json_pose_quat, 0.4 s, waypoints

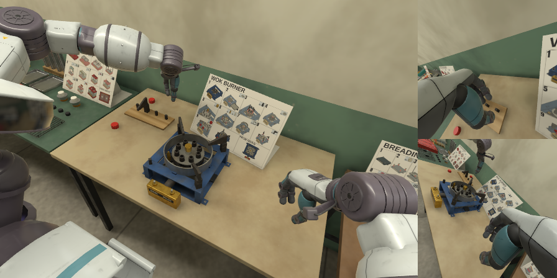R 503 -428 242, -1 -1 -100, 82 58 -1, 36, tips 21 30 153, 34 86 154, 9 87 154. L 857 202 192, 0 2 -100, -66 -75 -1, 29, tips 22 -33 153, 33 -83 155, 9 -83 154. Base. Camera 102 -351 768, 67 30 -68, 46 -88 6
{"right": {"position": [0.503, -0.428, 0.242], "rotation": [0.003, -0.460, -0.888, 0.004], "gripper": 0.036, "thumb": [0.021, 0.030, 0.153], "index": [0.034, 0.086, 0.154], "middle": [0.009, 0.087, 0.154]}, "left": {"position": [0.857, 0.202, 0.192], "rotation": [0.008, -0.936, 0.352, 0.003], "gripper": 0.029, "thumb": [0.022, -0.033, 0.153], "index": [0.033, -0.083, 0.155], "middle": [0.009, -0.083, 0.154]}, "base": [0.000, 0.000, 0.000]}

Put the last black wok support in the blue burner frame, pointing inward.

{"right": {"position": [0.503, -0.429, 0.241], "index": [0.034, 0.085, 0.154]}, "left": {"position": [0.839, 0.343, 0.176], "rotation": [0.004, -0.995, 0.103, 0.003]}}
